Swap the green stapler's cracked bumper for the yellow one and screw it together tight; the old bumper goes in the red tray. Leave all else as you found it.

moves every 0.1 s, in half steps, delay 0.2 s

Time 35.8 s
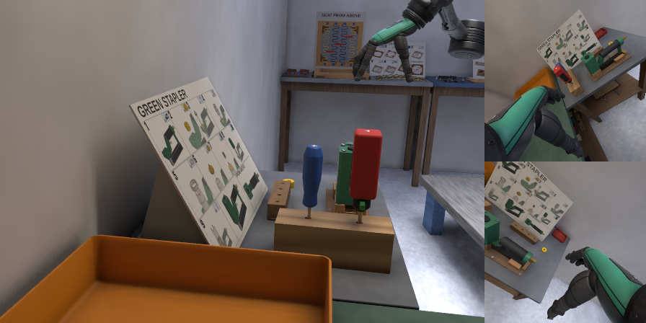C516 R582528539500600500401500514096t515488623i521606624m504606625r487607622l472604602e657508599 L615528426501600500599499485096t515512623i521394624m504394625r487393622l472396602e692539398

hold
B501500501
B505501503
B511503507
B516504510
B521505513
B526507516
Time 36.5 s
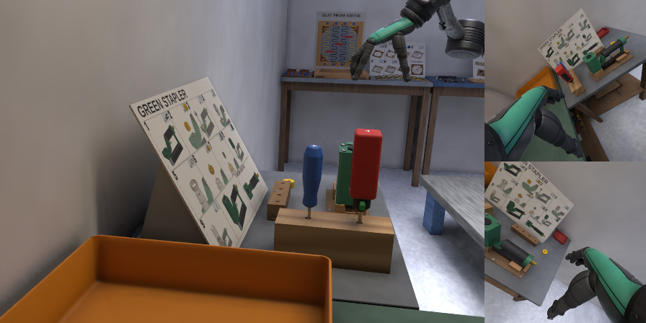C516 R579528536499600500401499513096t515488623i521606624m504606625r487607622l472604602e654508598 L614527424500600500599500487096t515512623i521394624m504394625r487393622l472396602e691539398

B530508519
B532509521
B535509523
B538510524
B539510525
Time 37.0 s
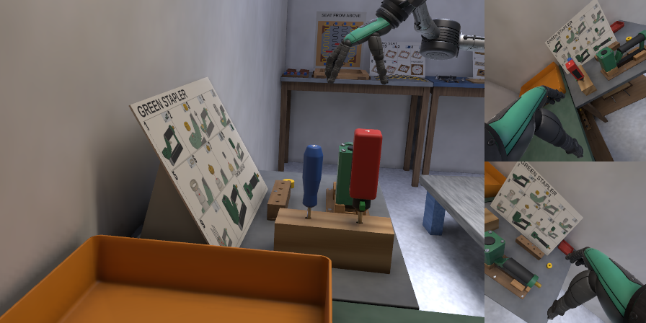C516 R562528524500600500400500506096t515488623i521606624m504606625r487607622l472604602e634508591 L604528414501600500600499494096t515512623i521394624m504394625r487393622l472396602e684539393

L498500500 B540511525
B540511526
B539510525
R502498500 B537509524
B534509522
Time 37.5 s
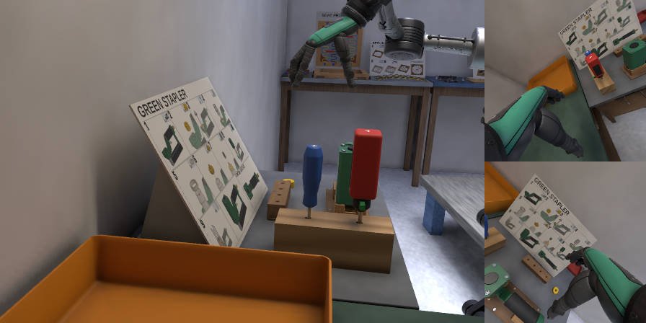C516 R539529504500600500400500496096t515488623i521606624m504606625r487607622l472604602e605508578 L592528398501600500600499503096t515512623i521394624m504394625r487393622l472396602e674539386

B531509520
B528508518
B524506515
B519505512
B514503509
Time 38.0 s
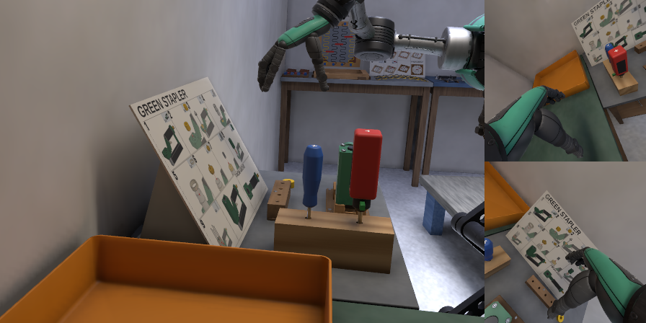C516 R523529487500600500401500488096t515488623i521606624m504606625r487607622l472604602e582508565 L584528385501600500599499511096t515512623i521394624m504394625r487393622l472396602e667539379

B509502506
hold
hold
hold
hold
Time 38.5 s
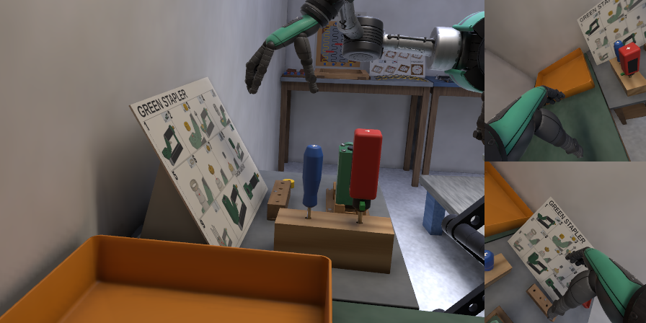C516 R519529481500600500401500486096t515488623i521606624m504606625r487607622l472604602e574508560 L582528382501600500599499513096t515512623i521394624m504394625r487393622l472396602e664539377

hold
hold
hold
hold
Re500512498
Re497532486
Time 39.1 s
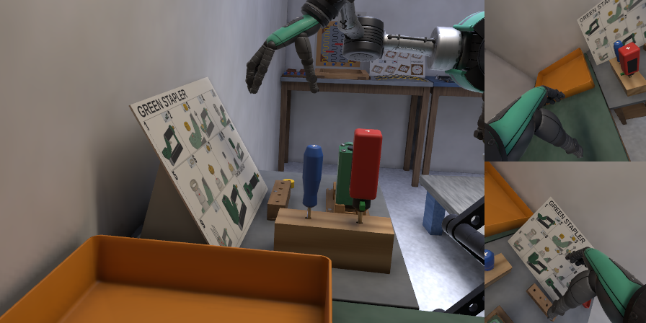C516 R519528481500600500401500486096t515488623i521606624m504606625r487607622l472604602e574508560 L582528382501600500599499513096t515512623i521394624m504394625r487393622l472396602e664539377

Re496546476
R500500498e500550476
R500498500e502546474
R504496506498498500500t500504501i500497501m500496500r500496500l500497502e503540486 L498500506t500497501i500503501m500504500r500504500l500503502
R513498521492496503500t500509501i500491501m500491500r500491500l500493504e502526524 L489500521500504502500t500491501i500509501m500509500r500510500l500507504
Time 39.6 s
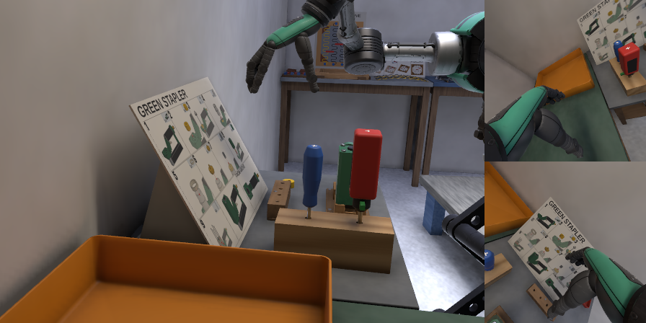C516 R519528481500600500401500486096t515488623i521606624m504606625r487607622l472604602e574517556 L582528382501600500599499513096t515512623i521394624m504394625r487393622l472396602e664539377

R523496543486492503500t500511501i500489501m500488500r500488500l500491504e505516570 L479498539500508504500t500488501i500511501m500512500r500512500l500509504
R534494564480486501500t500506500i500489500m500489500r500489500l501492504e514522599 L468496560500510504500t500489500i500512500m500512500r500512500l501509504
R543492577476482502500t500505500i500496500m500495500r500495500l500498501 L459496573498512504500t500489500i500511500m500512500r500512500l501508503
R550492585472480502500i500499500m500499500r500497500l500498501 L455498579498512506500t500494501i500503500m500502500r500506500
R549494583474482502500t500512501i500496501m500498500 L457498577501512508500t500498500m500501500r500501500l500505502
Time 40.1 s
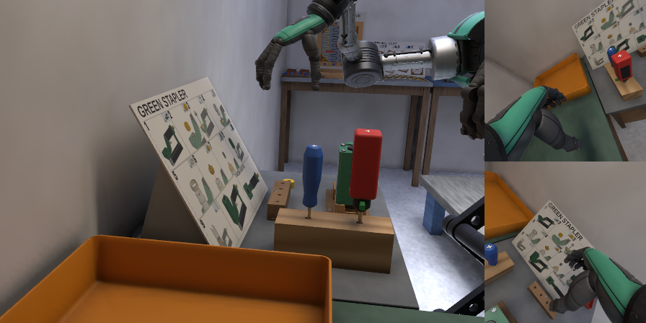C516 R524528489498599490402496480081t515498624i521594626m504595625r488595622l472595607e576525567 L577528389499600500600501508080t515500624i521406626m504406625r488405622l472405607e663535376

R540494568478484501500t500502500i500499500m500499500 L462498567502512506500t500496500i500503500m500504500r500503500l500504501
R534494554482486501500t500508500i500496500m500497500 L471498552502508506500t500485499i500509500r500503500e532364500
R531496550484488499500t500496499i500501499m500499500 L473498544502506506500t500501500i500499500m500501500r500501500l500501500e529358514
R536496562480486499500t500497500 L466498556502508506500t500501500i500501500m500501500r500501500e498378524
R543496579476484502500 L457498575500512506500t500505500m500501500e470398528
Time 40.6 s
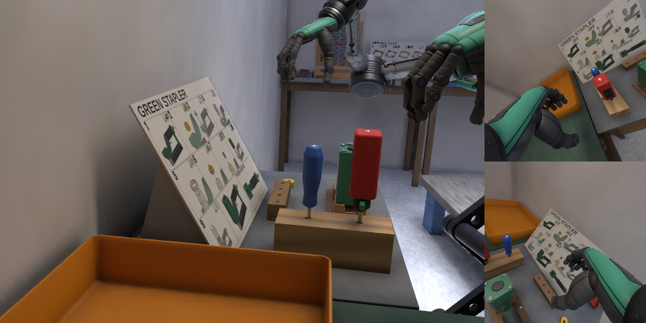C516 R535526508498595468406487467071t515505625i521590626m504592625r488592622l472593608e588535593 L567528408495600500600505498062t515491625i521414626m504414625r488414622l473413610e667508373

R548494589474482502500i500501500e601526582 L451496583500514506500
R550492589474480502500e607526567 L451498585503512508500
R549494583476482502500e601526550 L457502579503510508500
R547492577478484501500e586538525 L462504569502510506500
R538494566482488499500e558548500 L473516546
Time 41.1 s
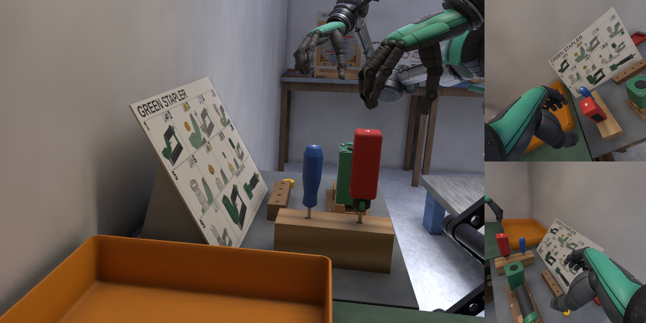C516 R547524528502586448413476457074t515502625i521591625m504591625r488592622l472593608e611541614 L556527427491600501599509489062t515491625i521415626m504415625r488414622l473412609e659479382

R527496550488490499500 L487528521
R516498529494494498500 L496524506
R507500512 L500510500
hold
hold
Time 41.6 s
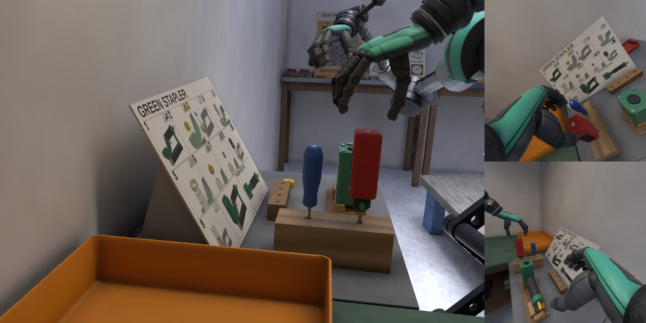C516 R556522543506578437417469453074t515502625i521591625m504591625r488592622l472593608e626551615 L550532437489599502598512485062t515491625i521415626m504415625r488414622l473412609e650472387

L500500500500502500500
hold
hold
L498518496500502500500
L496540494500506500500
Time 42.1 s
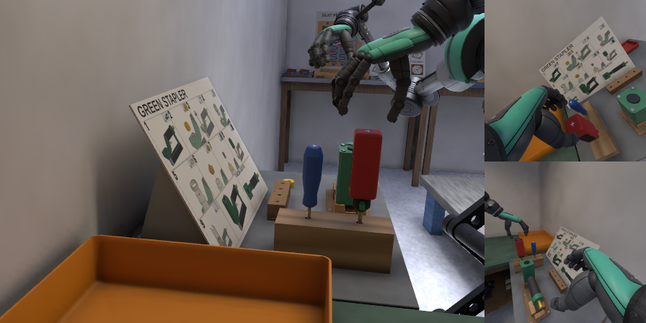C516 R556522544507577437417469453074t515502625i521591625m504591625r488592622l472593608e626551615 L550532437488599502598512484062t515491625i521415626m504415625r488414622l473412609e650473387

L496556496500506500500
L498560498
L500562500
L500562500
L500554500
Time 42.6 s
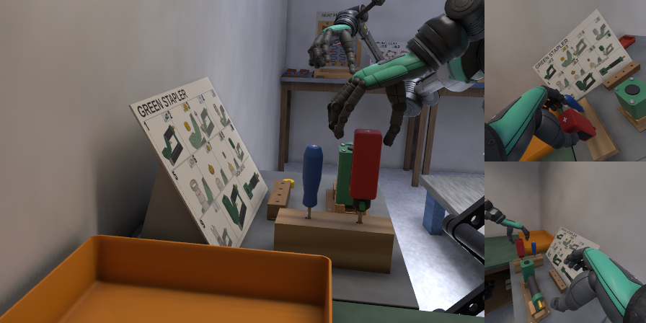C516 R556522544507578437417469453074t515502625i521591625m504591625r488592622l472593608e626551615 L549543436489599502597512481062t515491625i521415626m504415625r488414622l473412609e647475386

L500544500
L500524500
hold
L502500500
hold
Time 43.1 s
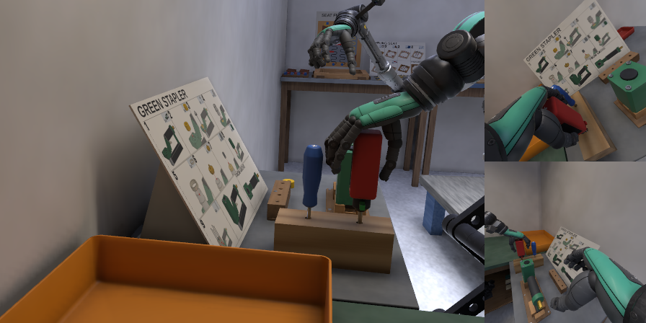C516 R556522544507578437417469453074t515502625i521591625m504591625r488592622l472593608e626551615 L549556436489599502597512480062t515491625i521415626m504415625r488414622l473412609e643478385

hold
Lt500498500i500502500m500503500r500503500l500503500
Lt500495500i500504500m500505500r500505500l500505500
Li500504500m500505500r500505500
Lt500496500i500505500m500505500r500505500l500504500
Lt500496500i500505500m500505500r500505500l500504500
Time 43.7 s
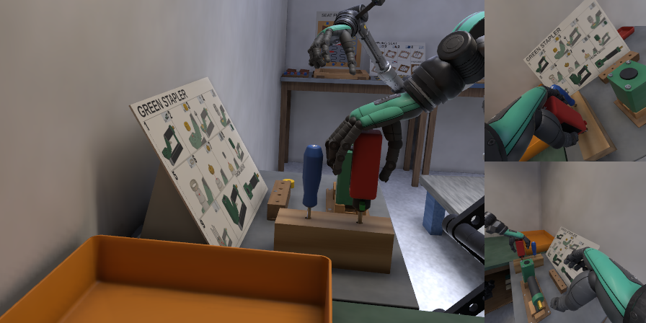C516 R556522544507578437417469453074t515502625i521591625m504591625r488592622l472593608e626551615 L549556436488599502597512481058t515490625i521417626m504417625r488417622l473415609e643478385

Lt500496500i500505500m500505500r500505500l500504500
Lt500496500i500505500m500505500r500505500l500504500
Lt500501500i500506500m500505500r500505500l500504500
Li500506500m500505500r500505500l500504500
Li500499500m500505500r500505500l500504500
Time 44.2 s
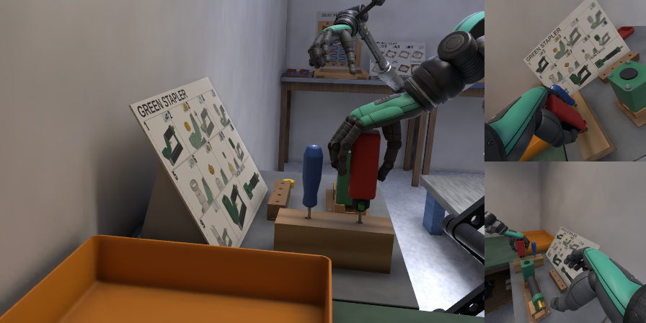C516 R556522544507578437417469453074t515502625i521591625m504591625r488592622l472593608e626551615 L549556436488599502597512481046t515485625i521424626m504425625r488424622l473422609e643478385

Lm500505500r500505500l500504500
Li500497500m500505500r500505500l500504500
Lt500498500i500502500m500501500r500504500l500506500
Lt501480497i500511498m500503498
Lt503463490i500519495m500507496
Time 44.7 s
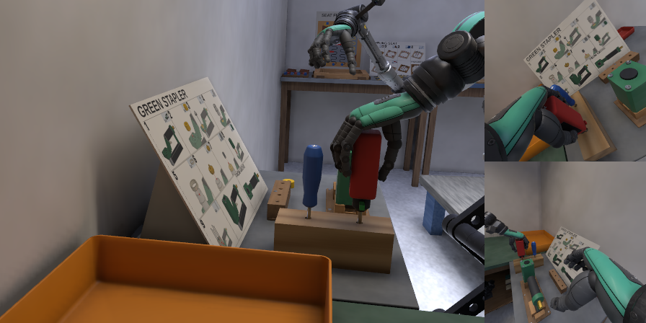C516 R556522544507578437417469453074t515502625i521591625m504591625r488592622l472593608e626551615 L549556436488599502597512481044t515487625i521425626m504432626r488432622l472428609e643478385

Lt504454484i499523493m500513495
Lt504457484i499520494m500514495
L498498500500502502500t504456483i499522493m501517494r500504500l500503500
Lr500507498
hold
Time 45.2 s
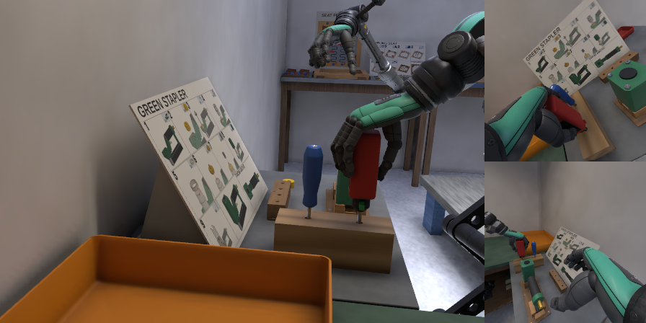C516 R556522544507578437417469453074t515502625i521591625m504591625r488592622l472593608e626551615 L549556436489599502597511481036t516482624i521431625m504431625r488434622l472432609e643478385

hold
L498478500
L498456500
L498438500
L500430500
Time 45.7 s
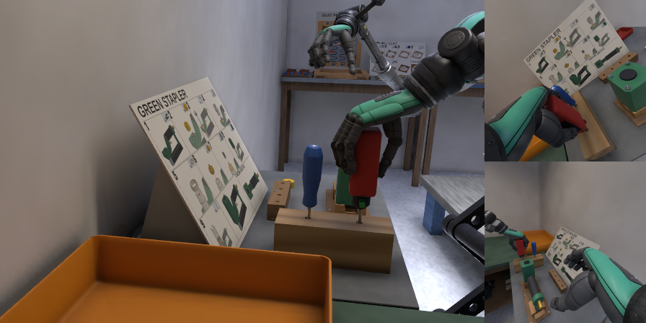C516 R556522544507578437417469453074t515502625i521591625m504591625r488592622l472593608e626551615 L549554436489599502597511480036t516482624i521431625m505432625r487437621l472435609e643477386

L500428502
L500424504
L503422510
L505422514500502500500t501456483r501504499
L507416520500504500500
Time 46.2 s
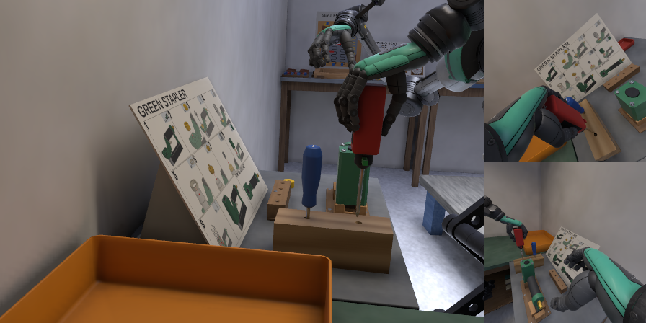C516 R556522544507578437417469453074t515502625i521591625m504591625r488592622l472593608e626551615 L549536437488599502597512480036t517482624i521431625m505432625r487437621l472435609e649474386

L510412527500506500500
L513422539500508500500
L515438551500510500500
L520460567500514500500
L525478579500516500500
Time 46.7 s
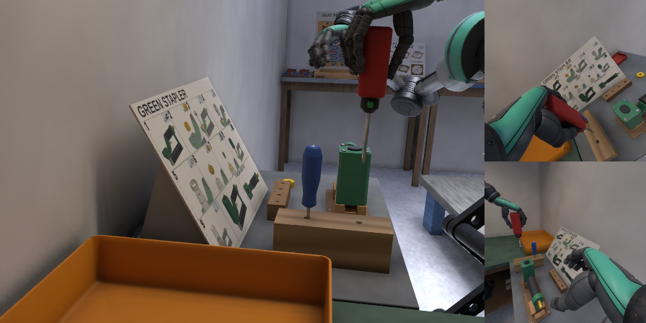C516 R556522544507578437417469453074t515502625i521591625m504591625r488592622l472593608e626551615 L551517443488599503596512476036t516482624i521431625m505432625r487437621l472435609e651469389

L525488583500516500500
L525488577500514500500
L520488561500510498500
L513490541500506500500
L507500522
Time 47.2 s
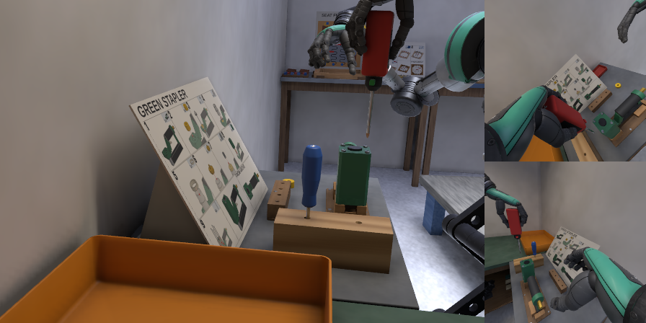C516 R556522544507578437417469453074t515502625i521591625m504591625r488592622l472593608e626551615 L558510465489599504592512462036t516482624i521431625m505432625r487437621l472435609e649463395

L504510506502502500500e494508494
L502510500e493512490
hold
hold
hold
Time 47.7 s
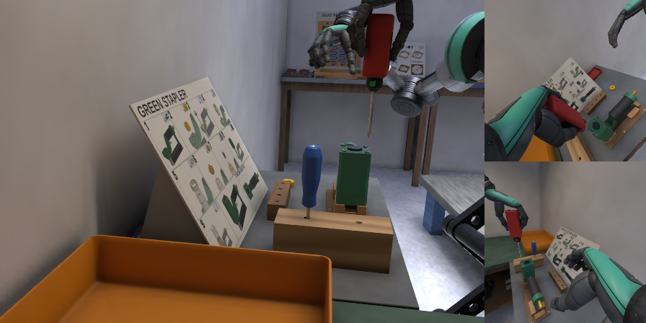C516 R556522544507578437417469453074t515502625i521591625m504591625r488592622l472593608e626551615 L559512469489599505591512460036t516482624i521431625m505432625r487437621l472435609e647462397

Lt500456483
hold
hold
L500502498
L500506498
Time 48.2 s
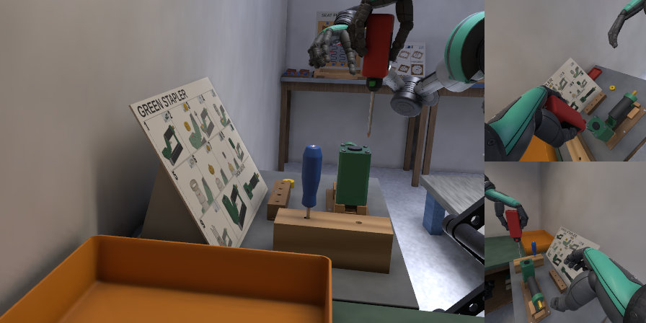C516 R556522544507578437417469453074t515502625i521591625m504591625r488592622l472593608e626551615 L559511469489599505591512460036t515482624i521431625m505432625r487437621l472435609e647462397

L500510496
L500510496
L500510498
L502508498
L502508498
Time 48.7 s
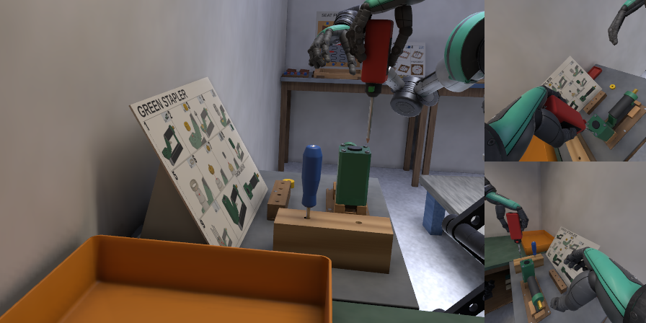C516 R556522544507578437417469453074t515502625i521591625m504591625r488592622l472593608e626551615 L559514468489599505591512460036t515482624i521431625m505432625r487437621l472435609e646463396

L500508496
L500510498
L500510500
L500510500
L502510500
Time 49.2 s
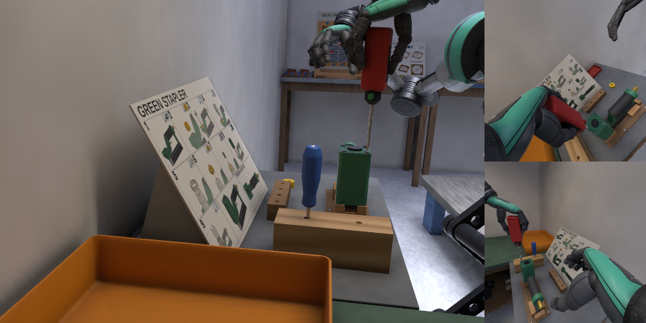C516 R556522544507578437417469453074t515502625i521591625m504591625r488592622l472593608e626551615 L559517468489599505591512460036t515482624i521431625m505432625r487437621l472435609e646463396

L502512500
L500516498
L500518498
hold
hold
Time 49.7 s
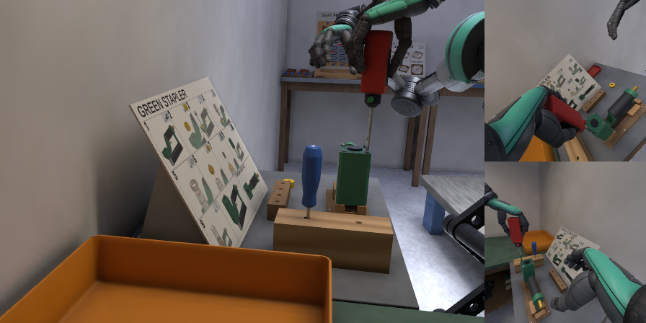C516 R556522544507578437417469453074t515502625i521591625m504591625r488592622l472593608e626551615 L559518468489599505591512460036t514482624i521432625m505431625r487436622l472435609e646463396

hold
hold
hold
Lt504456483r501506498
hold
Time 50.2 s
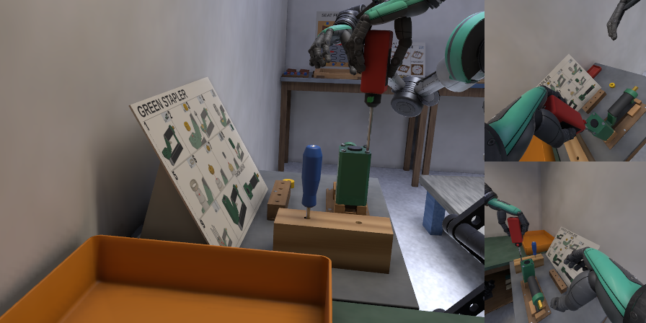C516 R556522544507577437417469453074t515502625i521591625m504591625r488592622l472593608e626551615 L559518468489599505591512460036t514482624i521432625m505431625r487436622l472435609e646463396

hold
hold
L498516498
hold
hold
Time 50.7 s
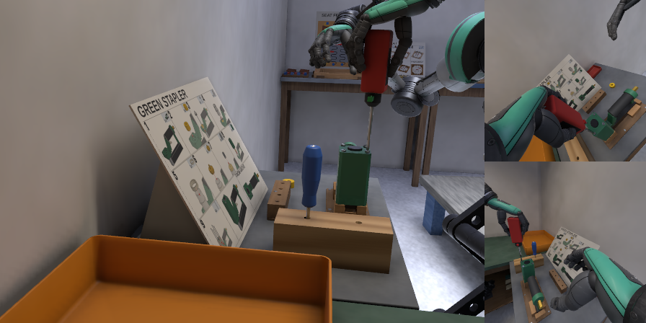C516 R556522544507577437417469453074t515502625i521591625m504591625r488592622l472593608e626551615 L559518468489599505591512460036t514482624i521432625m505431625r487436621l472435609e646463396

hold
hold
L500518498
hold
hold
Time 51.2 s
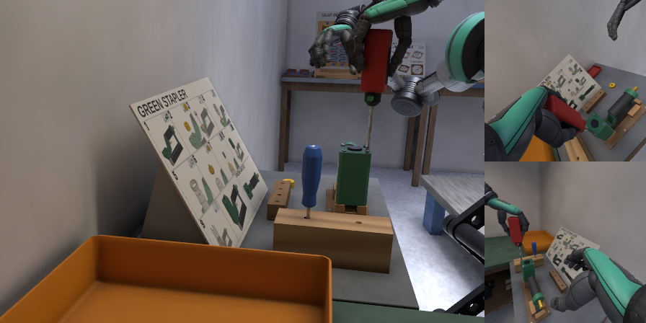C516 R556522544507578437417469453074t515502625i521591625m504591625r488592622l472593608e626551615 L559518468489599505591512460036t514482624i521432625m505431625r487436621l472435609e646463396

Lt505456483
hold
hold
Lt505455483m500515495
hold
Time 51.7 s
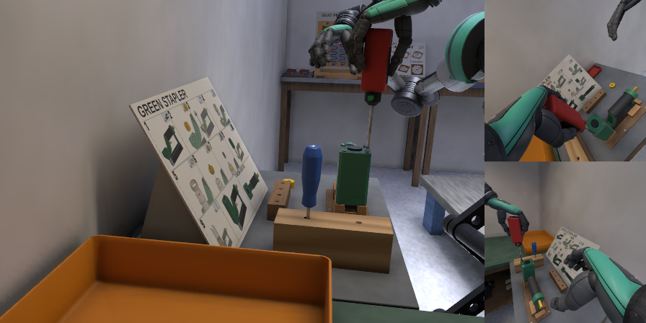C516 R557522544507578437417469453074t515502625i521591625m504591625r488592622l472593608e626551615 L559518468488599505591512460036t515482624i521432625m505432625r487437621l472435609e646463396

hold
hold
L498520498
hold
hold
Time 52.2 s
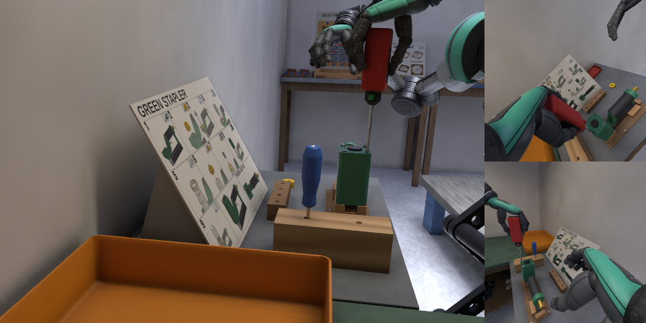C516 R557522544507578437417469453074t515502625i521591625m504591625r488592622l472593608e626551615 L559518468488599505591512460036t516482624i521431625m504432625r487437621l472435609e646463396

hold
L500516498
L500510498
L500506498
L500502498
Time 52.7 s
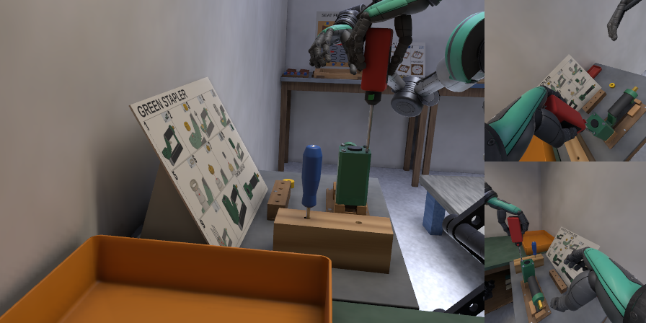C516 R556522544507577437417469453074t515502625i521591625m504591625r488592622l472593608e626551615 L559517468489599505591512460036t516482624i521431625m504432625r487437621l472435609e646463396

L500498498
L500492500
L500484500
L496480500
L484482503
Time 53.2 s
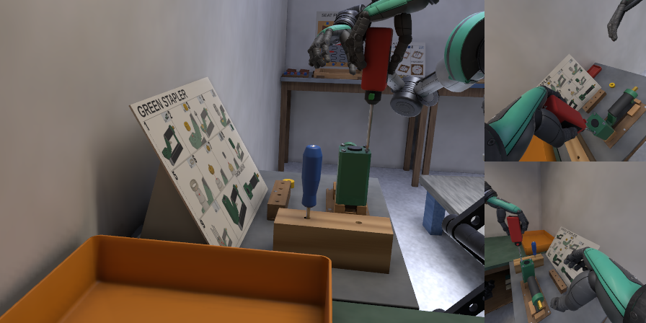C516 R556522544507578437417469453074t515502625i521591625m504591625r488592622l472593608e626551615 L559517468490599504591511460036t517482624i521431625m504432625r488438621l472435609e646463396

L468486508e471500512
R500500500 L464494508498500498500e460508507
L466502506e460514503
L470508506t502455483m500514495e464516500
L474510506e470512504
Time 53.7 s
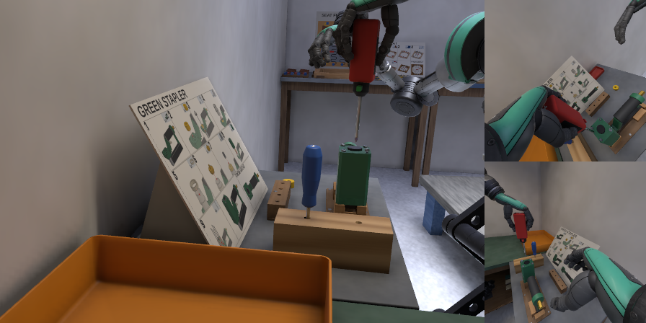C516 R556522544507578437417469453074t515502625i521591625m504591625r488592622l472593608e626551615 L552514469490599504591510460036t517482624i521431625m504432625r488438621l472435609e641464397

L486506503
L496500500
hold
hold
hold
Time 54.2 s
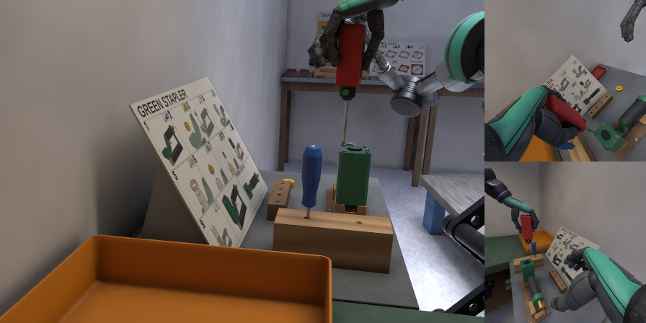C516 R556522544507578437417469453074t515502625i521591625m504591625r488592622l472593608e626551615 L547516470490599504591510460036t517482624i521431625m504432625r488438621l472435609e635466398

Lt501455483
hold
hold
L502502500
L504506500
L504508502
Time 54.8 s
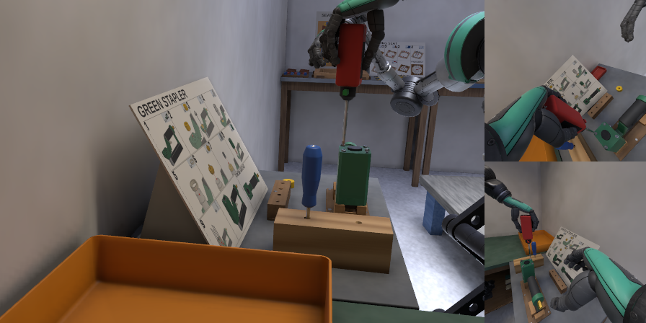C516 R556522544507578437417469453074t515502625i521591625m504591625r488592622l472593608e626551615 L548516470490599504591511460036t517482624i521431625m504432625r488437621l472435609e635466398

L502508502
L500510500
L500510500e492510495
L502512500e489516491
L502516498e491514493
